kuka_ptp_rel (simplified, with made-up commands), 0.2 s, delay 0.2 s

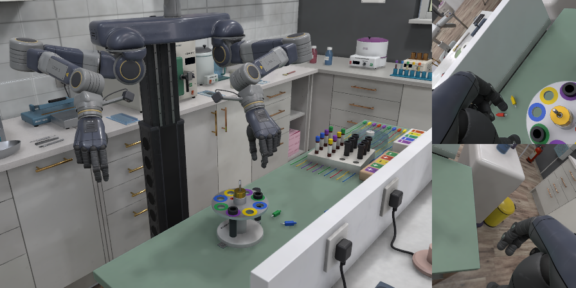R joints 106 101 -94 119 72 -52 45, 379 -440 246, 0 0 -100, 92 -39 0, 45, tips 15 17 124, 24 77 125, 7 77 126, -10 40 66, -21 39 60. L joints 9 97 -99 82 63 -66 70, 552 -57 230, 0 0 -100, -98 22 0, 22, tips 15 -21 125, 15 -73 126, 6 -43 76, -10 -40 66, -21 -39 60. Torso joints 702. Base. Camera 1278 -729 677, -75 54 -38, 59 80 -2

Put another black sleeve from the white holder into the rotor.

R: GRIP(45.7)
L: GRIP(96.0)
L: SET_thumb({thumb_x -0.1, thumb_y 7.1, thumb_z -1.3})
L: SET_index({index_x 3.3, index_y -5.0, index_z -1.9})
L: SET_middle({middle_x 1.7, middle_y -30.1, middle_z 4.7})
